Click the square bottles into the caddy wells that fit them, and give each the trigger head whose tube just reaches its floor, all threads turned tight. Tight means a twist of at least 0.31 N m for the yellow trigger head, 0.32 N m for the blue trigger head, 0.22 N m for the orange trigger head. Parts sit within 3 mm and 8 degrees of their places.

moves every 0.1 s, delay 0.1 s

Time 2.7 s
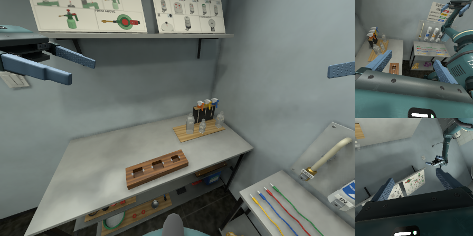C534 R556510288418535545445474421110e627561259 L451516315588543519520502402110e378556273 E498534

R499499499
R497499498499499501500
R493497496498497503500
R489495494497495505500e501498498
R485493492496493506500e502497497
R482491490494491508500e502497498
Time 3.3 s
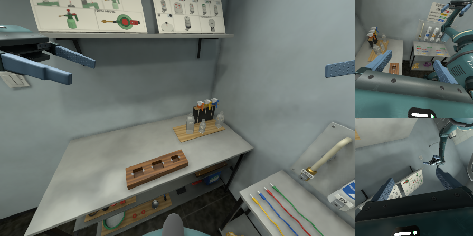C534 R553509286415533541449470419110e627560259 L451516315588543519520502402110e378556273 E498534

R480488487492490511500e501497499
R479485486490489513500e501495498
R478482484488488514500e502495498
R479479484485488516500e502496498
R481476486482488518500e502496497
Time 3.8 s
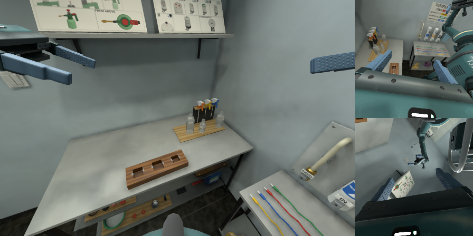C534 R542502280404519520473449419110e628558258 L451516315588543519520502402110e378556274 E498534

R484472490478489520500e501495498
R487469494475489521500e503494495
R490466501472490523500e503494495
R495465511469492524500e502494496
R500467522465495524500e503494494
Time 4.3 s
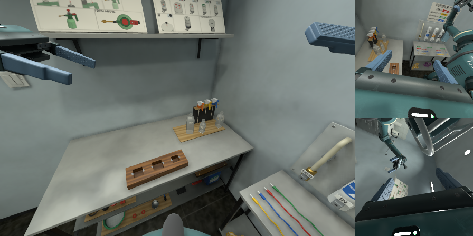C534 R534487276401485499513417446110e630554256 L451516315588543519520502402110e378556274 E498534

R504471534462497525500e503493493
R508478545459499525500e503494493
R512489557457502524500e502494494
R516502566455505523500e503493492
R520517572453508522500
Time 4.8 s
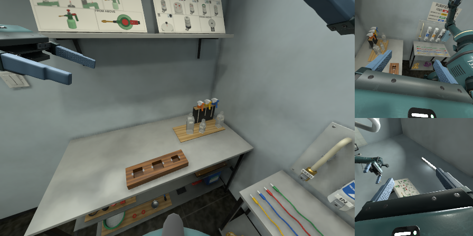C534 R537474295417448521554417508110e631551253 L451516315588543519520502402110e379556274 E498534

R523533573453511520500
R526550572452513519500
R528565565452515517500e503492491
R530579554452517514500
R533589541452519512500
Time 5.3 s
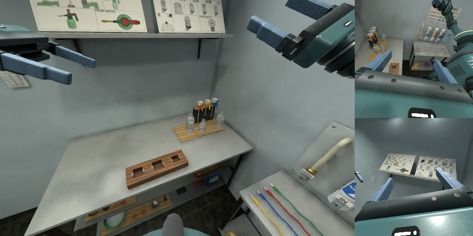C534 R550495332447464577584471545110e632548249 L451516315588543519520502402110e378556273 E498534

R533595526454519509500
R533597511455519507500e503495493
R532594496457519505500e503494493
R530587483459518503500e502497493
R528581473461517501500e502499494
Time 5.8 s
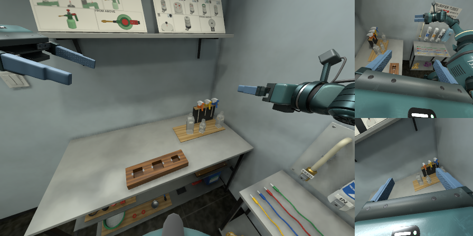C534 R567544342479532593597516516110e633546243 L451516315588543519520502402110e378556273 E498534

R526573465464516500500e501499494
R523562460467514499500e501499495
R519551459471512498500e501499496
R517541459474510497500
R514532462477509497500
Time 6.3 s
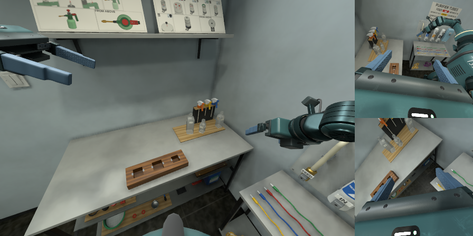C534 R580580324501581559596515478110e634545240 L451516315588543519520502402110e378556273 E498534

R512524467481507498500
R509518472485506498500
R507513479488504498500
R504508486492503499500
R502504493496501499500
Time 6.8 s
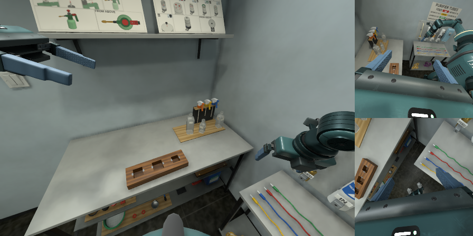C534 R586592307510595529593502463110e634544238 L451517315588543519520502402110e378556273 E498534

hold
R499500500500500500500
hold
hold
L488500498500496500500
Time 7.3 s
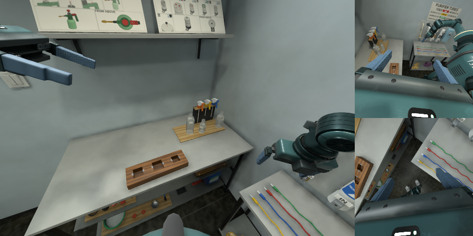C534 R586594305511596526593500462110e634544238 L451517315588543519520502402110e378556273 E498534

L475500495500491500500
R500499500 L463500492500487500500
L457500491500485499500
L452501490500483499500
L451501489500483500500e487501454
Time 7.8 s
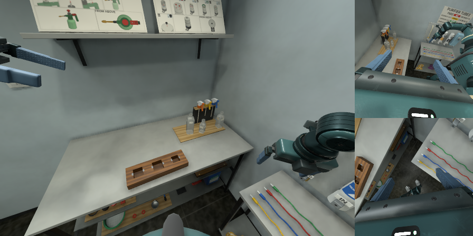C534 R586593305510596526593500462110e634544238 L434517312583542536539502408110e371556259 E498534

L451500489500483501500e496511475
L451501490499483500500
L453502491499484500500
L456501491499485500500
L465501493500488500500
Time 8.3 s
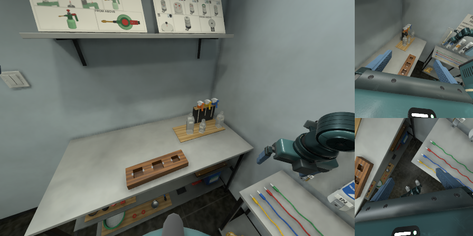C534 R586593305510596526593500462110e634544238 L409516307568543559565502424110e368562245 E498534

L475501495500491500500
L487501498
hold
hold
hold
B503498504
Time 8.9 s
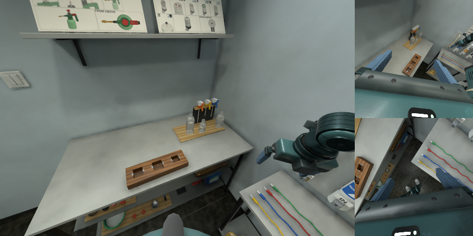C534 R586593305511596526593500462110e634544238 L400516305562543566572502431110e369565245 E498534

B512493514
B525486529
B537480544
B547475554
B553472561
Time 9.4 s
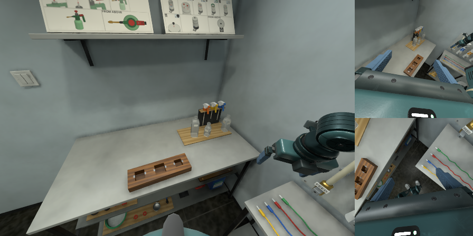C534 R586593305511596526593500462110e634544238 L400516305562543566572502431110e369565246 E498534

B554472563
B552473561
B546476554
B537480543
B524487529
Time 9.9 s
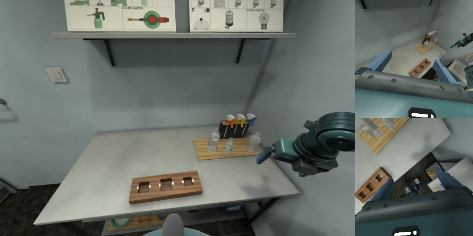C534 R586593305510596525593500462110e634544238 L401516305562543566572502431110e368565245 E498534

B511494514
hold
B500500500
B501499501
B503498503
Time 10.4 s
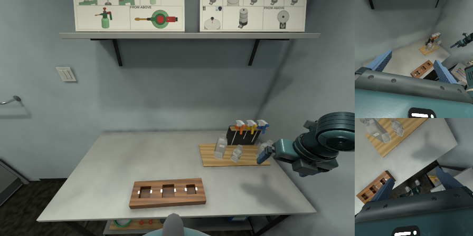C534 R586593305511596526593500462110e634544238 L401517305562543566572502431110e369565246 E498534

B504498505
B505497506
B505497506
B506496506
B506496507
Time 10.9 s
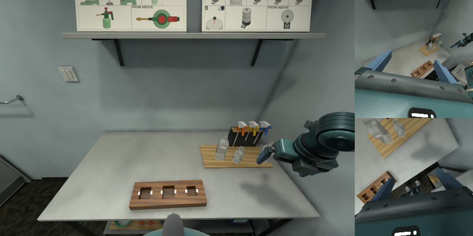C534 R586593305511596526593500462110e634544238 L401517305562543566572502431110e369565245 E498534

B507496509
B508496510
B508495510
B508495510
B509495510
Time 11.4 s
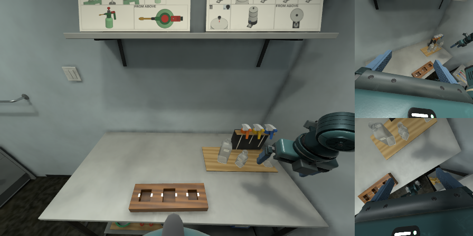C534 R586593305511596526593500462110e634544238 L401517305562543566572502431110e369565245 E498534

B509495510
B509494511
B509494512
B510495512
B510495511
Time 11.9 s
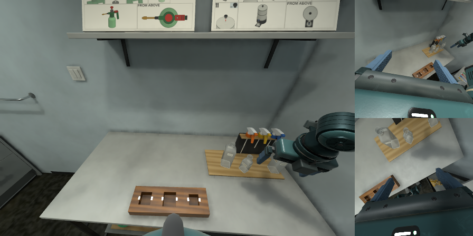C534 R586593305511596526593500462110e634544238 L401517305562543566572502431110e369565245 E498534

B510495511
B509494511
B509494511
B509495511
B509495510
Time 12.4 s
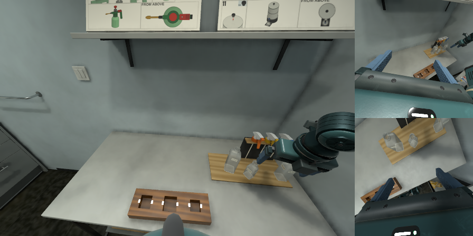C534 R586593305511596526593500462110e634544238 L401517305562543566572502431110e368565245 E498534

B508495510
B507496509
B507496508
B506496507
B506497507
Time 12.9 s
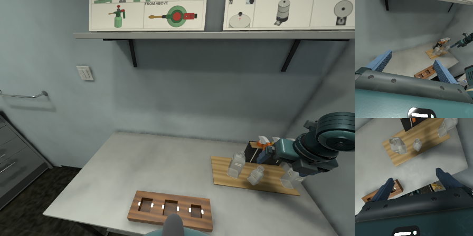C534 R586593305511596526593500462110e634544238 L401516305562543566572502431110e368565245 E498534

L500500500 B505497507
B505497506
B504498504
B503499503
hold
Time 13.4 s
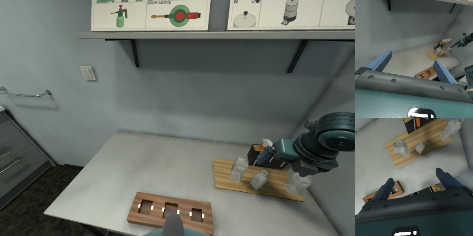C534 R586593305511596526593500462110e634544238 L400517305562543566572502431110e368565245 E498534

B501499502
hold
hold
hold
hold
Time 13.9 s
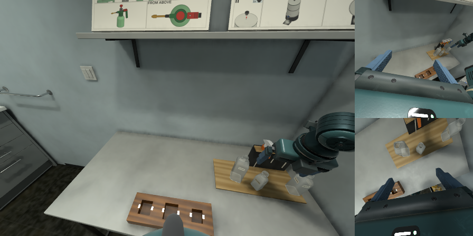C534 R586593305510596526593500462110e634544238 L400517305562543566572502431110e368565245 E498534

hold
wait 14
E498504
E487521
E472545
E461561
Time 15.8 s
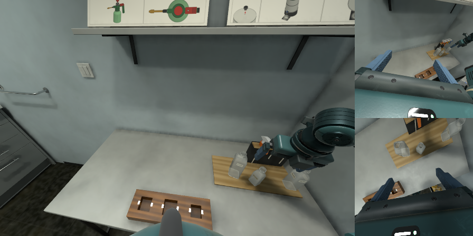C537 R584592307510596526593500465110e633543242 L398516303560543567574502433110e368564242 E497537

E464556
hold
hold
hold
hold
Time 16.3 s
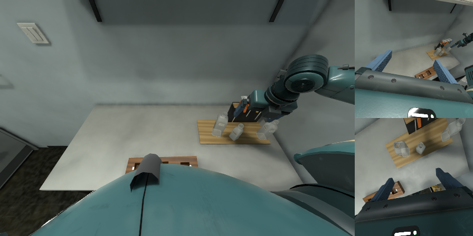C549 R572587321506596527598500478110e630538263 L389511290550543575583502444110e367559225 E489549

hold
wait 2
R513506504501499500496
R526514508501497500490
R539520512501496500500
R546523514502495500494
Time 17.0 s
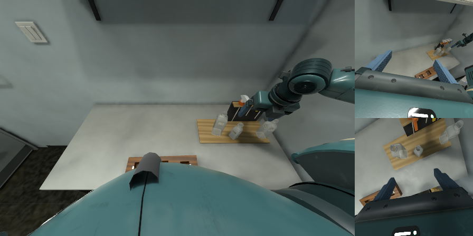C549 R579591323505596528598500481100e631535258 L389510290550543575583502444110e367559225 E489550

R549524515503494500500
R550525515503494499493
R550524515503495499500
R550525515502495500494
R550525515502495500500
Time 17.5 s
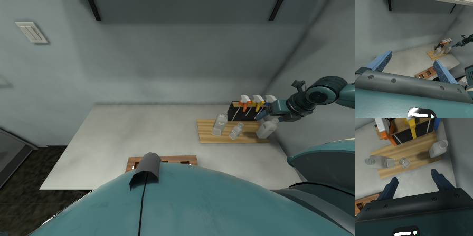C549 R605604330502595532600501491083e631526248 L389510290550543575583502444110e367559225 E489550

R549525515503495499494
R548524515503495499500
R545523514502495499500
R536518511502496499500
R525513508501497499500
